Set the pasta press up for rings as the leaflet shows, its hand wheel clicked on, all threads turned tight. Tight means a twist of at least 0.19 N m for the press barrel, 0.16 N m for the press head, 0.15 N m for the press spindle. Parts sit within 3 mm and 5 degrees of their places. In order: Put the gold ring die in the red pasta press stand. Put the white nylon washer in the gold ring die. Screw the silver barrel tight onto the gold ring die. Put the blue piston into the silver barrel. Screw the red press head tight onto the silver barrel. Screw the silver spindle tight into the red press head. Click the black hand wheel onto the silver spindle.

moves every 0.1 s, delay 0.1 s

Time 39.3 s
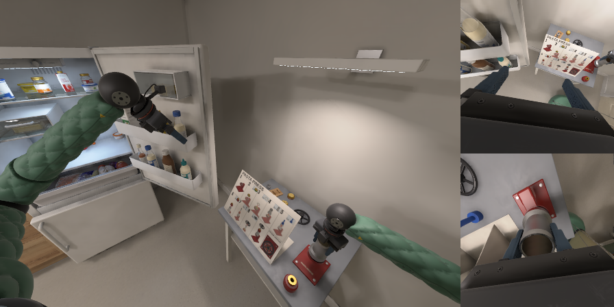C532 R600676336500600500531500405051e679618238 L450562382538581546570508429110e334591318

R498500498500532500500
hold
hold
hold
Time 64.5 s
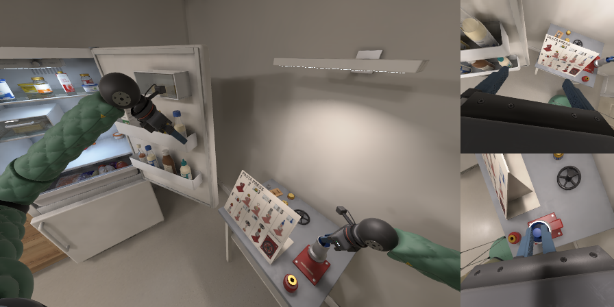C532 R599660338480589542590499545017e692591220 L450563382538581546570508429110e334591318

R500505499
R499501499
hold
hold
hold
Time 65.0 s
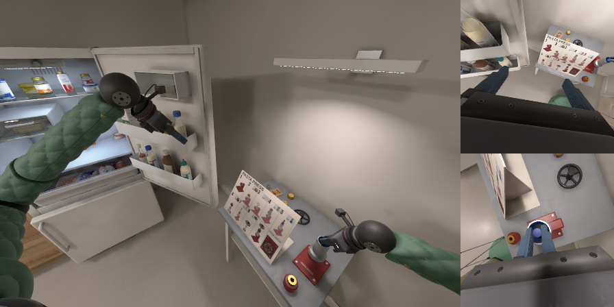C532 R599663338480589542590499545017e691592220 L450563382538581546570508429110e335591318

R500499499500500500540
R500499499500500500540
R500499499500500500540
R499499499500500501535
hold
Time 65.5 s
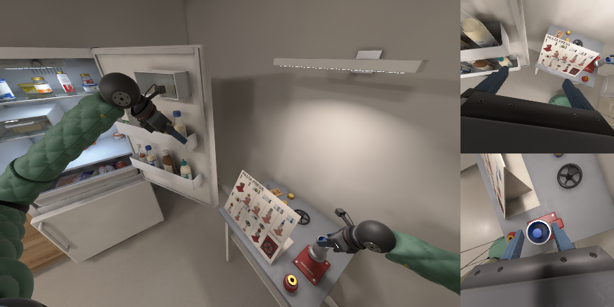C532 R599663338480589541590499545057e691592220 L450563382538580546570508429110e335591318

R500498499500500500500
hold
hold
R499492498
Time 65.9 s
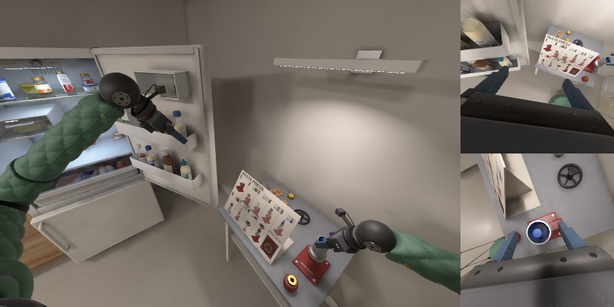C532 R599663338479589541590500545082e691592220 L450563382538581546570508429110e335591318

R499478498
R489475502499497497500
R471486509496493494500e489529541
R456503512493489492500e480547559
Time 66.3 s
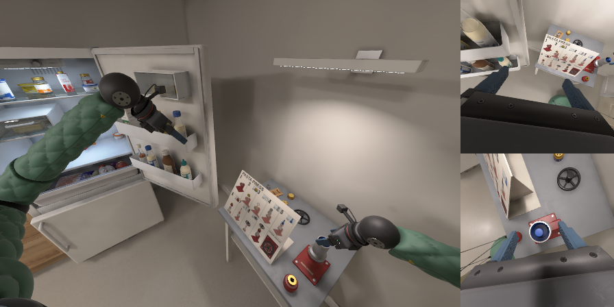C532 R598656338480589541589499546082e691591222 L450563382538580546570508429110e334591318

R450515511493488491500e474552562
R455523498493488491500e474544550
R461526479493488491500e478534534
R470528462492488492500e485524518
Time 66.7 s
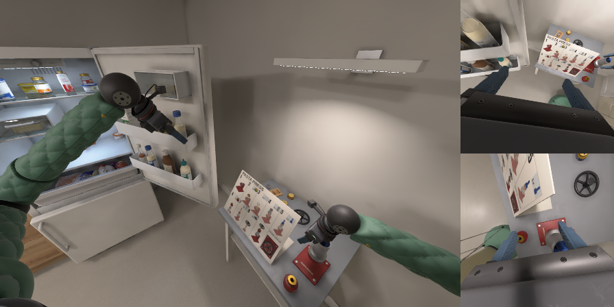C532 R579661341485595529580494560082e683609243 L451563382538581546570508429110e335591318

R481530453492488493500
R490536456492488493500
R495545466492488494500
R497551478491488494500
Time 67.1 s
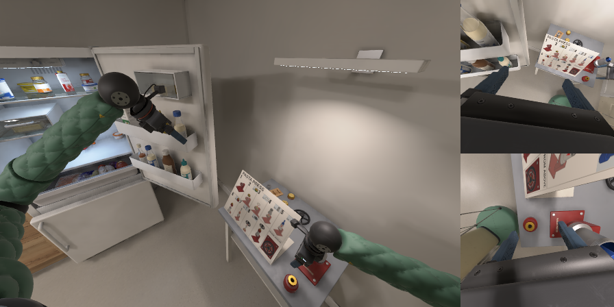C532 R570674325492598516567493574082e679617246 L450562382538580546570508429110e335590318

R498552486491488495500
R500543492493490496500
R501532494495492497500
R501518496497496498500
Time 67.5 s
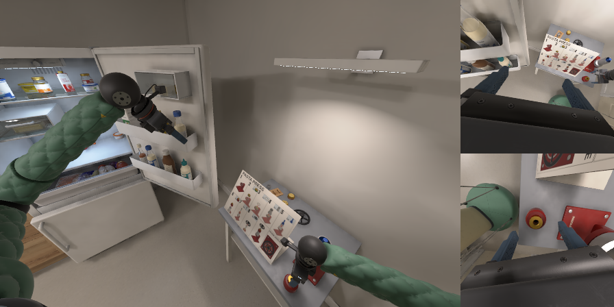C532 R569695318498600503554498584082e674625248 L451563382538581546570508429110e335591318

R501509497499498499500
R501503498
R501501499
hold
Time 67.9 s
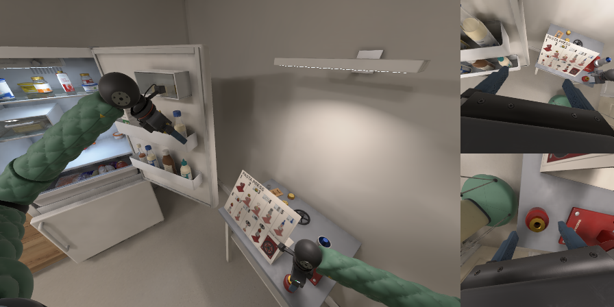C532 R569701318500600501550499587082e673627248 L451562382538580546570508429110e335591318

R500499500499500500500
hold
hold
R500510498
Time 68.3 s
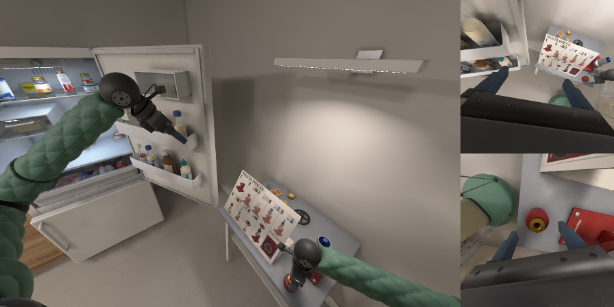C532 R569701318500600500550500587082e673627249 L451563382538580546570508429110e335591318

R500522499
R500529499
R500528499e494508502
R501521499
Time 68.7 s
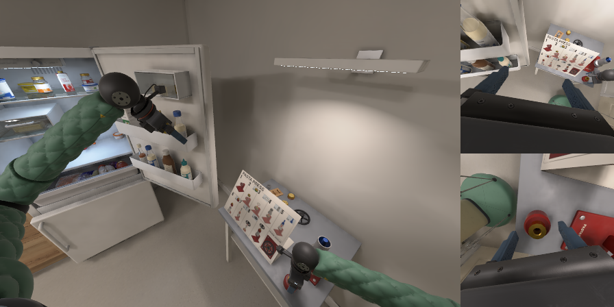C532 R569709318500600500550500587082e671630248 L451563382538580546570508429110e335591318

R500513499
R500509499
R500507499
R501504499
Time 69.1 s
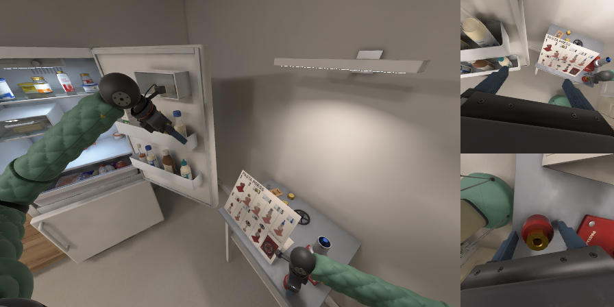C532 R569716318500600500550500587082e670632248 L451563382538580546570508429110e335591318

hold
hold
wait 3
R502499499
hold
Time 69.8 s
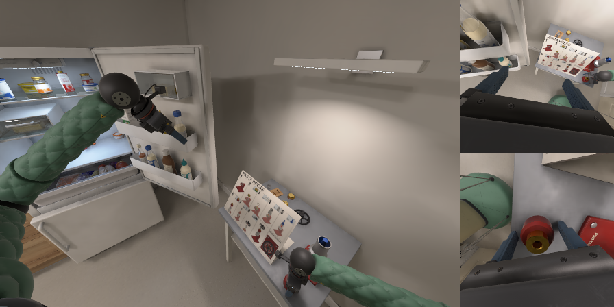C532 R569718318500600500550500587082e669632248 L451563382538580546570508429110e335591318

hold
hold
R500499499500500500460
R500499499500500500460
R501499499501500500460
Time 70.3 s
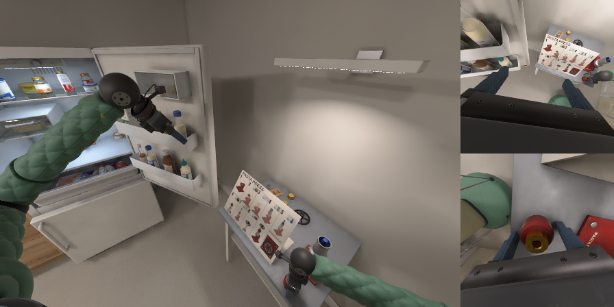C532 R569718318500600500550500587067e669632248 L451563382538580546570508429110e335591318

R501499499501500500460
R501500499500500500490
R501500499500500500490
R501493499500498500490
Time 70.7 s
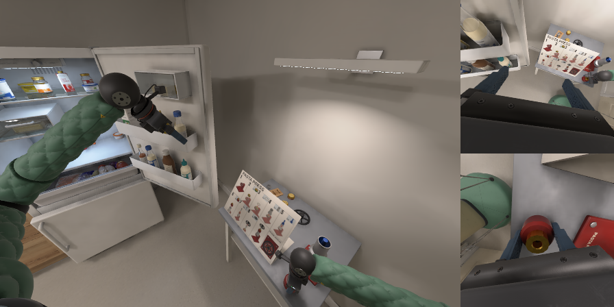C532 R569718318500600500550500587059e670632248 L451563382538580546570508429110e335591318

R501480499501494500500
R501467500501489500500
R501457499500485500500
R502455500499482500500
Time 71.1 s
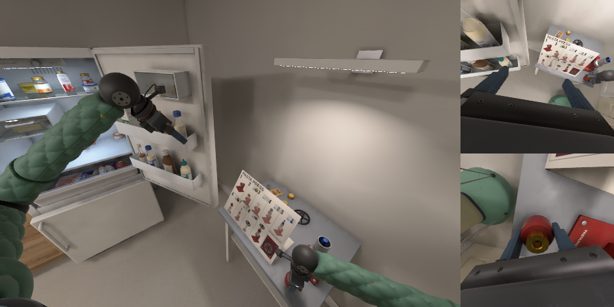C532 R569709318500600501540499592059e671629249 L450563382538580546570508429110e335591318

R503455501500481500500
R504456502500481500500
R506457502500482500500
R508456503500481500500
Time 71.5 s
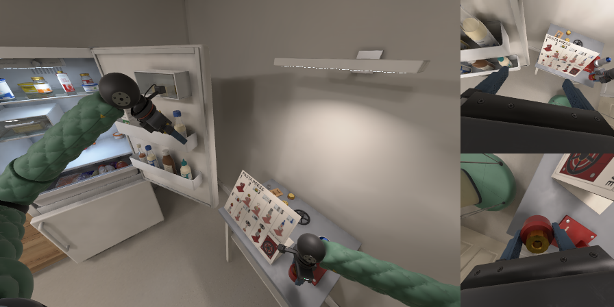C532 R571689319500600500511500599059e677618252 L451563382538580546570508429110e335591318

R508456504500481500500
R509458504499482500500
R511459505499481500500
R513458507500481500500
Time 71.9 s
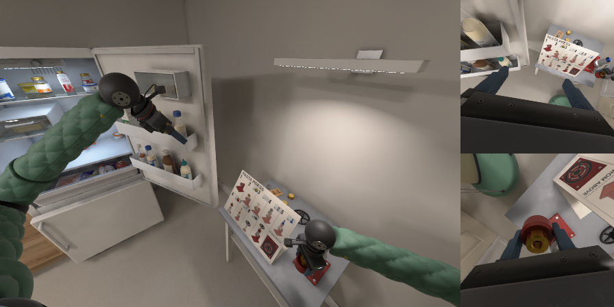C532 R574674321500600500487500599059e680610254 L450563382538580546570508429110e335591318

R515459508500481500500e510473504
R516460509500481500500e509473504
R519462510500481500500e509474501
R522466512500482500500
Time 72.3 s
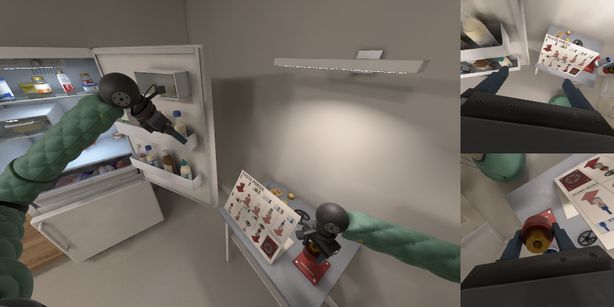C532 R580657325500600500460500592059e684599255 L450563382538580546570508429110e335591318

R526470515500482500500
R530481517500482500500
R533494519500481500500
R530505517501483500500
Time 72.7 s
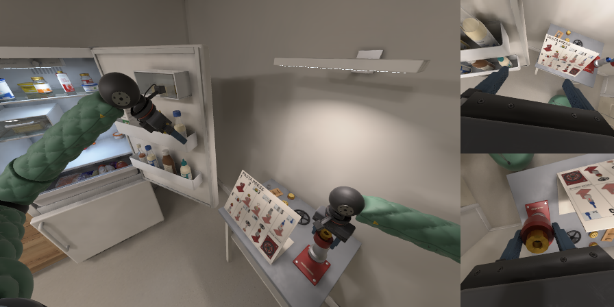C532 R593648332500600500434500575059e689588250 L450563382538580546570508429110e335591318

R522511512501487500500
R513511507500491500500
R506507503500494499500
R502502500
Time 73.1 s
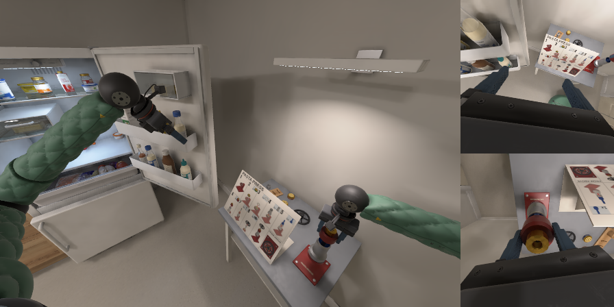C532 R599653336500600500424500565059e689588248 L450563382538581546570508429110e334591318

R500500499
hold
hold
hold
hold
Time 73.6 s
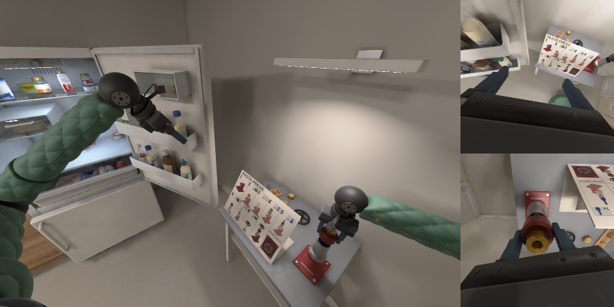C532 R600654336500600500424500564059e689588248 L450563382538580546570508429110e334591318

R500508499
R500517498
R500518498
R500511498
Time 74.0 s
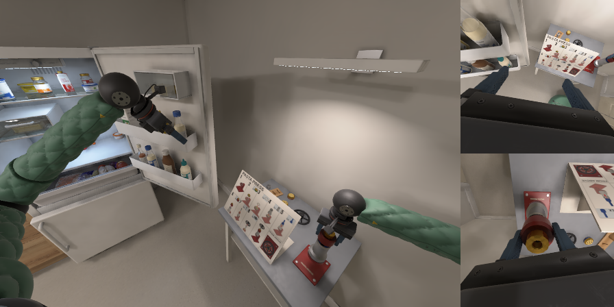C532 R600659336500600500424500564059e689589248 L450563382538581546570508429110e334591318

R500507499
R500506499
R500503499
hold
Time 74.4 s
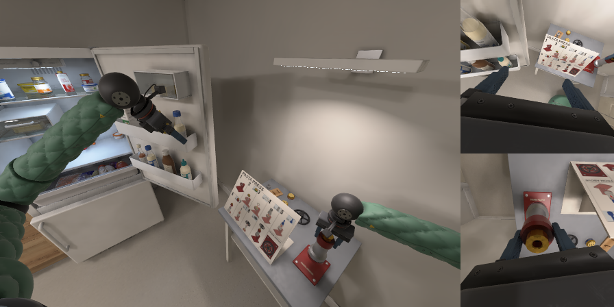C532 R600662336500600500424500564059e688591248 L450562382538580546570508429110e334591318

hold
hold
R500502499500522500500
R500502499500545500500
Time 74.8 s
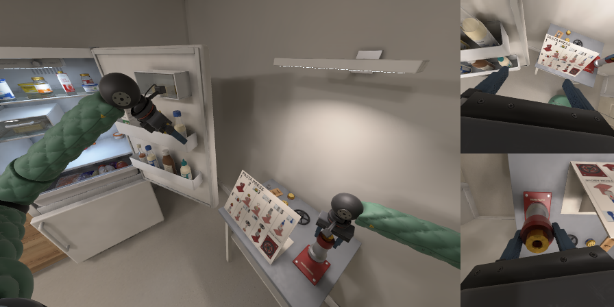C532 R600662337500600500425500566059e688591248 L451563382538580546570508429110e335591318

R500502499500556500500e497509502
R500502499500557500500
R500502499500558500500
R500502499500556500500
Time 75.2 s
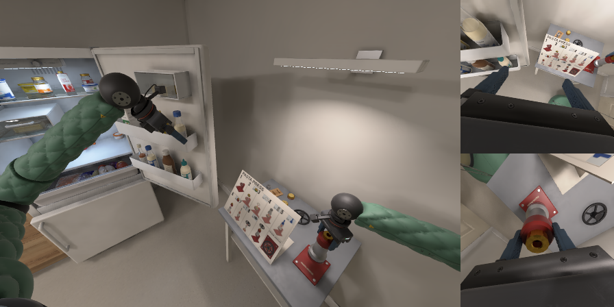C532 R600662337500600500494500600059e688594247 L451563382538580546570508429110e335591318

R500502499500557500500e497510501
R500502498500558500500
R500502498500558500500
R500502498500557500500
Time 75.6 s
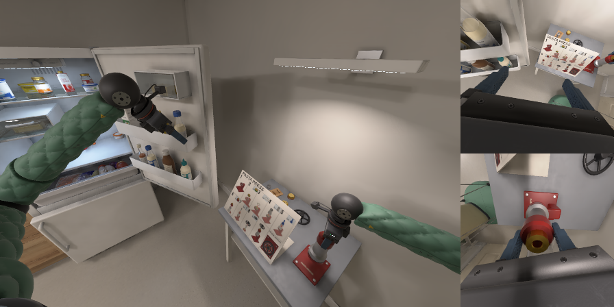C532 R600662337500600500569500573059e687597246 L451563382538580546570508429110e335591318

R500502498500557500500e496510501
R499502498500557500500
R499502498500557500500
R499502498500557500500
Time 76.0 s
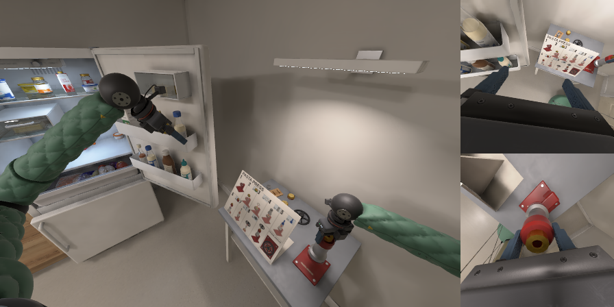C532 R600663337500600500600500499059e686600245 L450563382538580546570508429110e334591318

R499502498500557500500
R499502498500556500500e496512501
R499502498500557500500
R499502498500558500500
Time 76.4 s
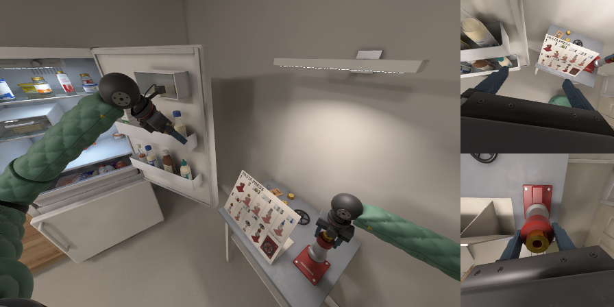C532 R600662337500600500569500427059e685604243 L450562382538580546570508429110e334590318

R499502498500557500500
R498502499500553500500
R498502499500535500500
R498502499500515500500
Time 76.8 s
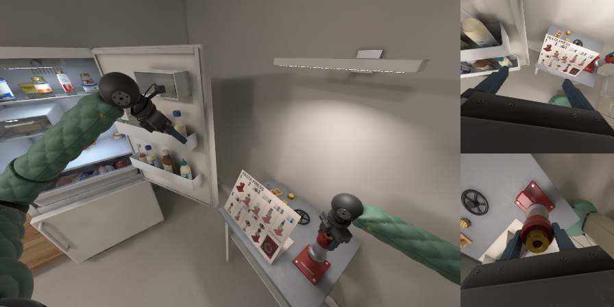C532 R600662337500600500500500400059e683609242 L450562382538580546570508429110e335591318

hold
hold
R499503499500500500512
hold
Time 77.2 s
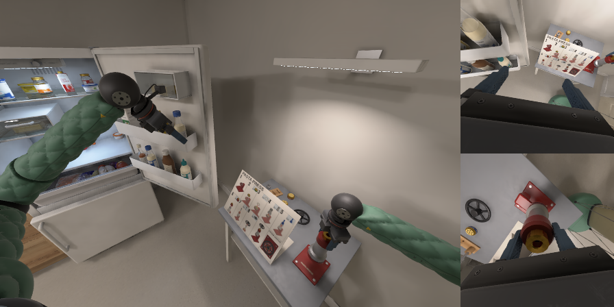C532 R600662337500600500494500400059e683610242 L450562382538580546570508429110e335591318

R499502499
hold
R500498498500496500500
R500499498500478500500
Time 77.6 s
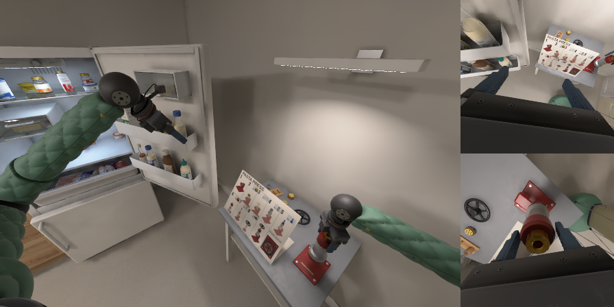C532 R600663336500600500494500400071e683610242 L450562382538580546570508429110e335591318

R500499498501458500500e502491507
R501499499501449500500
R501498499500446500500
R500499499500445500500
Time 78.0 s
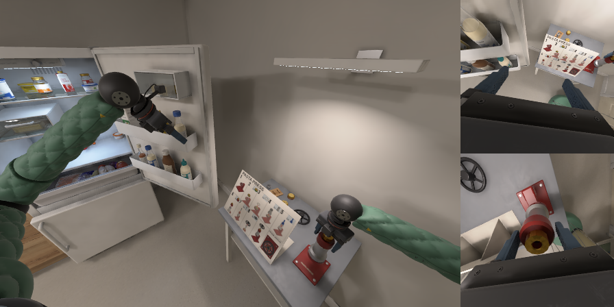C532 R600663336500600500550500414071e684606243 L450562382538580546570508429110e335591318

R499499499500446500500
R500498499500447500500
R500499499500445500500e502490508
R500499499500446500500
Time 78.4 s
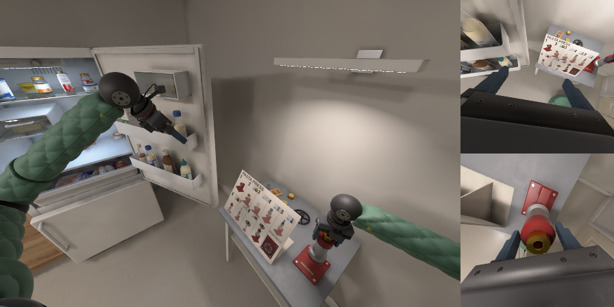C532 R600663336500600500599500485071e686601244 L450562382538580546570508429110e335591318

R500499499500446500500
R501499498500446500500
R501499499500446500500
R500498499500445500500
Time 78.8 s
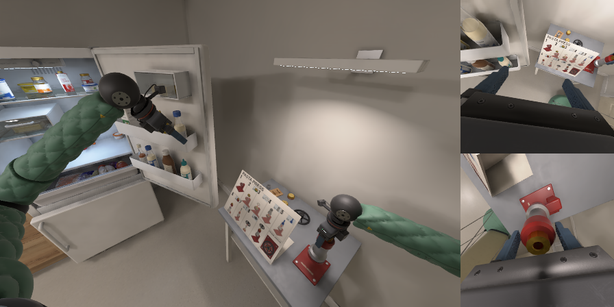C532 R600664336500600500586500550071e687599245 L450563382538580546570508429110e335591318

R499499499500445500500
R500498499500446501500
R500499499500447501500
R500499499500445500500e501493507
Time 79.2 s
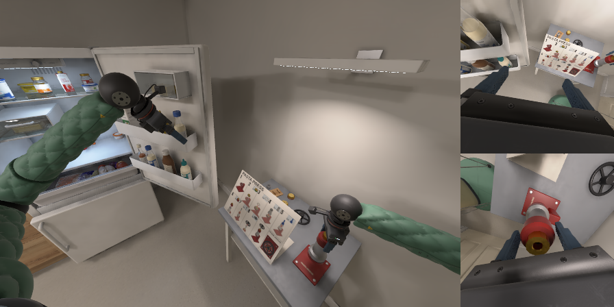C532 R600663336500600500525500597071e687596246 L450563382538580546570508429110e335591318

R500499499501446500500
R500498499500446500500
R500499498500446500500
R500499499500445500500
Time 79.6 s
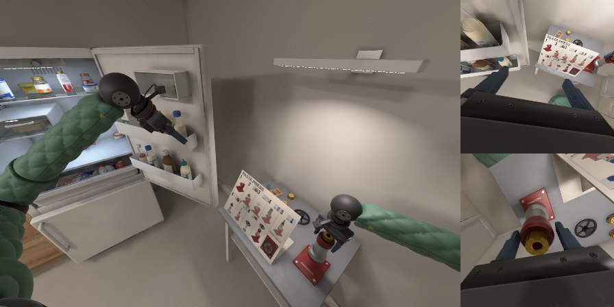C532 R600663336500600500449500586071e688593247 L450563382538580546570508429110e335591318

R501499499500446500500
R501498499500445500500e500493508
R500499498500445500500
R500499499500446500500
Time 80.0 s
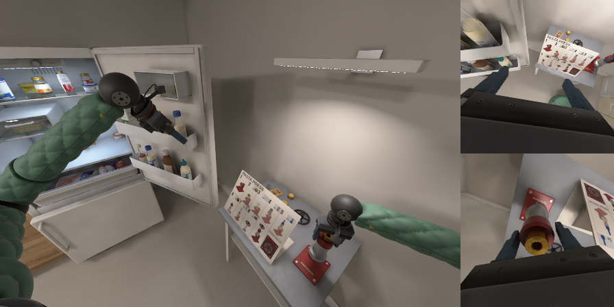C532 R600663336500600500403500525071e689590248 L450562382538580546570508429110e334590318

R500499499500449500500
R500498499500467500500
R500499498500487500500
R500499499
